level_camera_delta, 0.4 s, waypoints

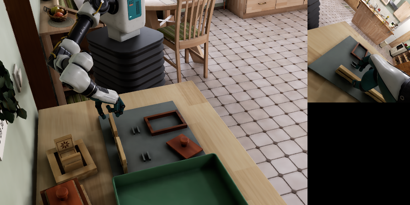R -204 723 1005, 1 100 0, 94 -1 34, 35, tips 15 22 124, 24 72 125, 6 72 125, -10 40 66, -21 39 59. Base. Camera 1679, -3 56 83, 100 5 0

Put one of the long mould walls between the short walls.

R502542501500500500499t500500500m499500500r500500500l500500501
